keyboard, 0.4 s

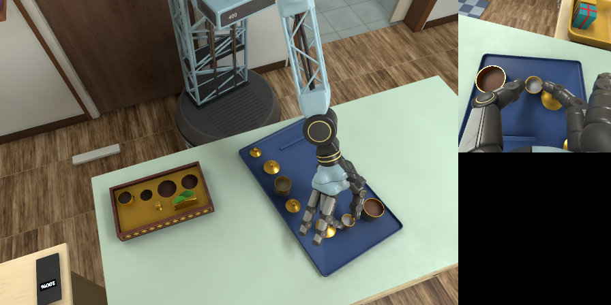R 291 890 336, 32 75 -59, -86 -3 -50, 30, tips 0 -29 176, 30 120 161, 0 24 177, -30 122 160. Camera 948, -3 85 53, 100 3 0

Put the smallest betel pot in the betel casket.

> a4 r36 w1 x16 thumb 0 3 -1 index 0 -8 7 middle 0 -2 0 ring 0 -10 7
